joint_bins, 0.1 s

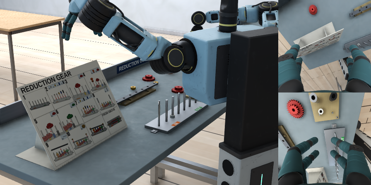R joints 112 49 -111 103 111 -77 -148, 463 -170 169, -5 17 -98, -95 -30 0, 29, tips 19 -23 131, 19 23 131, -19 22 131, -19 -22 131. L joints -18 126 38 85 -56 106 -72, 431 381 388, 0 0 -100, 0 -100 0, 112, tips 19 66 131, 19 -66 131, -19 -66 131, -19 66 131. Torso joints 705. Base. Camera -1076 1028 733, 81 -48 -34, -51 -86 0

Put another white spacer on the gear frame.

123 130 126 124 124 133 124 66 128 128 128 128 128 128 128 128 128 128 128 128 128 128 128 128 128 128 128 255 128 128 128 128 128 128 128 128 128 128 128 128 128 128 128 128
